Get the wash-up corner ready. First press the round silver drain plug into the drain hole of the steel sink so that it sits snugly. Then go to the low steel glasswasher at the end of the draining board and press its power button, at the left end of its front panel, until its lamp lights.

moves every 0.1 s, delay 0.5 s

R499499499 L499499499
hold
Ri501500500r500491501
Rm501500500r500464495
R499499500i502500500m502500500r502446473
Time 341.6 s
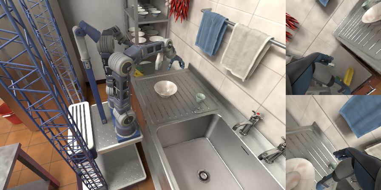C543 R555641477500600500594500533081t513490603i518589604m503590605r489590602e472594411 L469650555500600500406500466081t513510603i518411604m503411605r489410602e442594469

Rr502457456
Rr502480460
R499499499
hold
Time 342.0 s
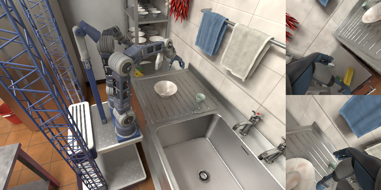C543 R555641477500600500594500533081t513490603i518589604m503590605r489588602e472594411 L469650555500600500406500466081t513510603i518411604m503411605r489410602e442594469

Rt500501500i500499500m500499500r500500498
R501502495t500512501i500485501m500488500
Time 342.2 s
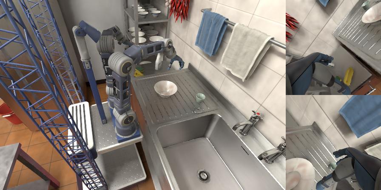C543 R555641477500600500594500533081t513490603i519589604m504590605r489553596e472594411 L469650555500600500406500466081t513510603i518411604m503411605r489410602e442594469

R505507488t500512501
R510513479500501499500t500514501i500487500m500488500
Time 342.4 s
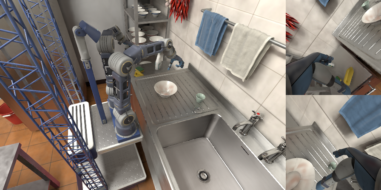C543 R555641478500600500594500533081t513490603i520589604m505590605r491534563e472594412 L469650555500600500406500466081t513510603i518411604m503411605r489410602e442594469

R514518472500502499500t500511500i500496500m500488500
R516521466501503499500t500506500i500495500m500495500
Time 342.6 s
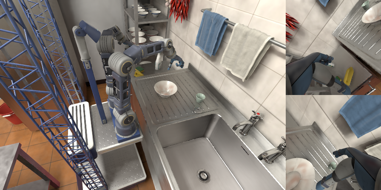C543 R555641478500600500594500533081t513489603i520589604m505590605r491534557e472594411 L469650555500600500406500466081t513510603i518411604m503411605r489410602e442594469

R518523463501503499500t500505500i500496500m500495500
R519524462500502499500t500505500i500497500r500500499
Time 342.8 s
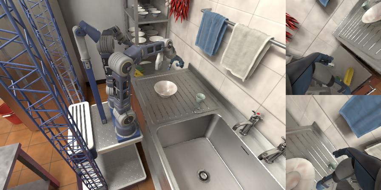C543 R556641477500600500594500533080t513493604i520584605m505586605r491534556e471594411 L469650555500600500406500466081t513510603i518411604m503411605r489410602e442594469

R519524462500502499500t501517498i500493499m500492498r500500498
R519524462500503499500t500507499i500496499m500496499r500500499
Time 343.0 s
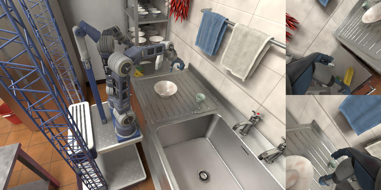C543 R558644473500600500594500533062t513502605i520574605m505578605r491534556e471594410 L469650555500600500406500466081t513510603i518411604m503411605r489410602e442594469

R519525462500503499500t500496500i500501500m500501500
R521526465500502499500m500503501r500500501
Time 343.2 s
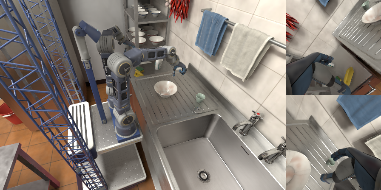C543 R561649465501600500595499531052t513508605i520572605m505571605r491534556e470594409 L469650555500600500406500466081t513510603i518411604m503411605r489410602e442594469

R524528469500502499500
R527530475500503499500
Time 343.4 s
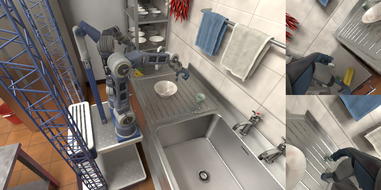C543 R565654457501600501596498529048t513510605i520569605m505570605r491534556e470594409 L469650555500600500406500466081t513510603i518411604m503411605r489410602e442594469

R530531483500503499500
R530528490501502498500
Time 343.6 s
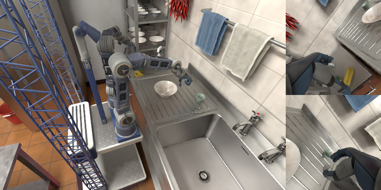C543 R569660449502600501596498527034t513519604i520565605m505566604r491534555e471594408 L469650555500600500406500466081t513510603i518411604m503411605r489410602e442594469

R527525497501502498500
R521519501
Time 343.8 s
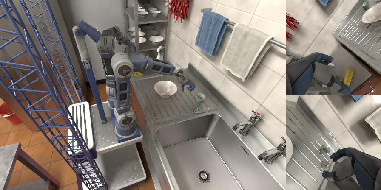C543 R574666441503600501597497526043t513513604i520568605m505568605r491534555e474594409 L469650555500600500406500466081t513510603i518411604m503411605r489410602e442594469

R516514503
R510507502500501500500
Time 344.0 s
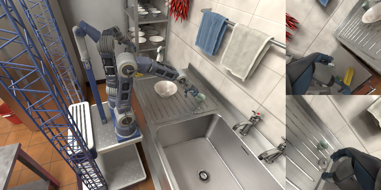C543 R580673435503600501597497524046t513510604i520569605m505569605r491534555e480595410 L469650555500600500406500466081t513510603i518411604m503411605r489410602e442594469

hold
R499499501
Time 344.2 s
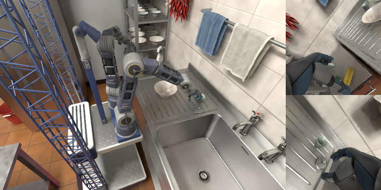C543 R586679433504600501597496522046t513510604i520569605m505569605r491534556e488597412 L470650555500600500406500466081t513510603i518411604m503411605r489410602e442594469

hold
hold
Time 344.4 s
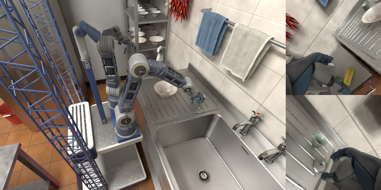C543 R592684433505600501598495521046t513510604i520569605m505569605r491534556e494598414 L470650555500600500406500466081t513510603i518411604m503411605r489410602e442594469

R499499499
hold
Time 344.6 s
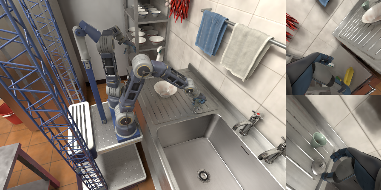C543 R594686433505600501598495520046t513510604i520569605m505569605r491534556e498599415 L470650555500600500406500466081t513510603i518411604m503411605r489410602e442594469

hold
R498498499
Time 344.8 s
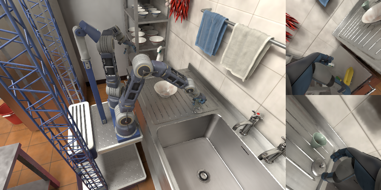C543 R594686434505600501598495520046t513510604i520569605m505569605r491534556e498600415 L469650555500600500406500466081t513510603i518411604m503411605r489410602e442594469

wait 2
R500500499t500502500i500499500m500499500
R503507500t500506500i500495500m500495500
R507515501
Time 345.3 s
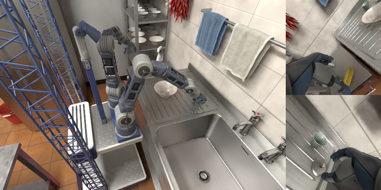C543 R594686433505600501598495520046t513510604i520569605m505569605r491534556e498600415 L470650555500600500406500466081t513510603i518411604m503411605r489410602e442594469

R508522502t500501500i500498500m500498500
R507525501t500509499i500496500m500496499r500500499
R503522501t499500500i500499500m500499500r501500500
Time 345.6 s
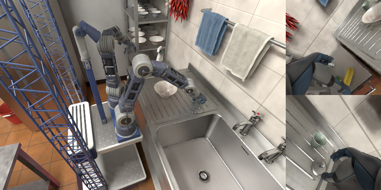C543 R594686433505600501598495520046t513510604i520569605m505569605r491534556e498599415 L469650555500600500406500466081t513510603i518411604m503411605r489410602e442594469

R500516500t501511498i500494499m500494499r500500499
R499508500t500498500i501500500m500500501r500500501
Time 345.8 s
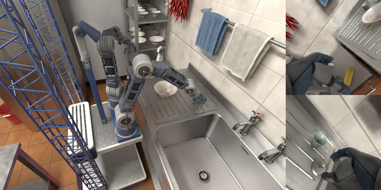C543 R595687433505600501598495520043t513512604i520567605m505567605r491534556e499600415 L469650555500600500406500466081t513510603i518411604m503411605r489410602e442594469

Ri500501500
hold
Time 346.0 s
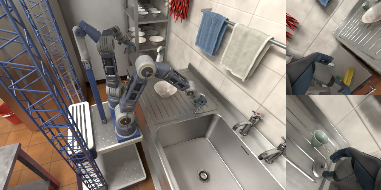C543 R597692434505600501598495520037t513515604i520564605m505564605r491534556e503602415 L470650555500600500406500466081t513510603i518411604m503411605r489410602e442594469

Rm500501500
Rt500505500i500495500m500493499
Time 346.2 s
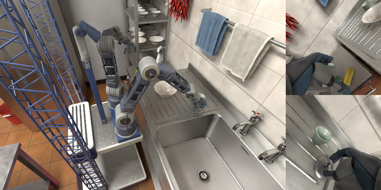C543 R598697434505600501598495520032t513518604i520563605m505563605r492534555e507603415 L470650555500600500406500466081t513510603i518411604m503411605r489410602e442594469

Rt500511500i500489500m500487499
Rt500511500i500489500m500488500
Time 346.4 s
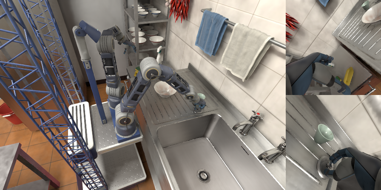C543 R598700434505600501598495520027t513521604i520560605m505560605r492534555e508604415 L469650555500600500406500466081t513510603i518411604m503411605r489410602e442594469

Rt500503500i500496500m500501500
Rt501507498i499498499m500498498r500500498
